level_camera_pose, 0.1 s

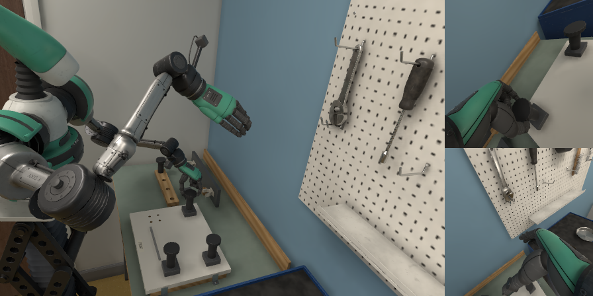R 47 277 775, 25 67 70, 89 13 -44, 96, tips 15 -12 123, 21 106 124, 4 106 125, -13 107 122, -28 104 102. L -53 744 1072, -1 100 0, -100 -1 7, 31, tips 15 -15 124, 14 -77 125, 6 -44 66, -10 -41 58, -21 -40 53. Base. Camera 852, 5 44 90, 99 -11 0
R512569444525567570589513456096t500500500i500500500m500500500r500500500l500500500 L487686518499600500400499507031t500500500i500500500m500500500r500500500l500500500 B500500500

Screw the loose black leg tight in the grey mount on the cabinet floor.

L487686518500600499413500550016t501479497i503521496m501500497r500499498l500499498
